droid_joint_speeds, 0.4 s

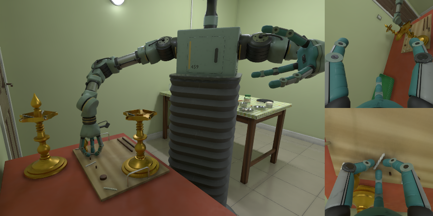R joints 46 69 -79 96 -131 72 149, 381 -445 26, 0 0 -100, 74 67 0, 23, tips 0 -20 146, 17 9 146, -17 9 146. L joints 45 83 -48 118 -27 50 147, 411 225 452, 25 -96 -10, -88 -18 -43, 142, tips 0 82 147, 71 -41 147, -71 -41 147. Torso joints 468. Base. Camera 974 185 459, -88 -40 -25, -41 91 1

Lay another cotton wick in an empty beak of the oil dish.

[0.00, 0.00, 0.00, 0.00, 0.00, 0.00, 0.00, 0.92, 0.000, 0.013, 0.000, -0.009, -0.005, 0.001, 0.012, -0.007, 0.000, 0.00, 0.00, 0.00, 0.00, 0.00, 0.00, 0.00, 0.00, 0.000, 0.000, 0.000, 0.000, 0.000, 0.000, 0.000, 0.000, 0.000, 0.000, 0.000, 0.000, 0.000]
